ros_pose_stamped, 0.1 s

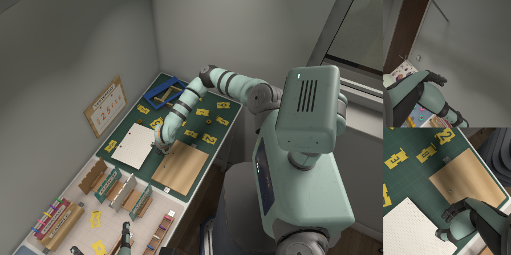R 431 -312 74, 68 -34 -64, -58 28 -76, 24, tips 13 21 105, 20 57 106, 5 57 105. L 452 200 629, 44 -86 -28, -89 -45 -1, 81, tips 13 10 103, 18 -89 104, 3 -89 105. Base. Camera 286 329 1196, -1 -55 -83, -100 2 0
right_pose: {position: {x: 0.4314, y: -0.3121, z: 0.0735}, orientation: {x: -0.479, y: 0.770, z: -0.360, w: 0.219}}
right_gripper: {position: 0.0238}
right_thumb: {thumb_x: 0.0128, thumb_y: 0.0208, thumb_z: 0.1046}
right_index: {index_x: 0.0198, index_y: 0.0570, index_z: 0.1055}
right_middle: {middle_x: 0.0054, middle_y: 0.0573, middle_z: 0.1052}
left_pose: {position: {x: 0.4516, y: 0.2004, z: 0.6288}, orientation: {x: 0.679, y: -0.422, z: 0.515, w: 0.310}}
left_gripper: {position: 0.0806}
left_thumb: {thumb_x: 0.0127, thumb_y: 0.0103, thumb_z: 0.1033}
left_index: {index_x: 0.0178, index_y: -0.0890, index_z: 0.1043}
left_middle: {middle_x: 0.0034, middle_y: -0.0895, middle_z: 0.1053}
base: {forward: 0.0000, left: 0.0000, turn_left: 0.000}

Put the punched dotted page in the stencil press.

right_pose: {position: {x: 0.4319, y: -0.3123, z: 0.0733}, orientation: {x: -0.479, y: 0.770, z: -0.360, w: 0.219}}
right_thumb: {thumb_x: 0.0129, thumb_y: 0.0211, thumb_z: 0.1047}
right_index: {index_x: 0.0198, index_y: 0.0580, index_z: 0.1047}
right_middle: {middle_x: 0.0054, middle_y: 0.0574, middle_z: 0.1054}
left_pose: {position: {x: 0.4520, y: 0.2017, z: 0.6273}, orientation: {x: 0.680, y: -0.421, z: 0.513, w: 0.310}}
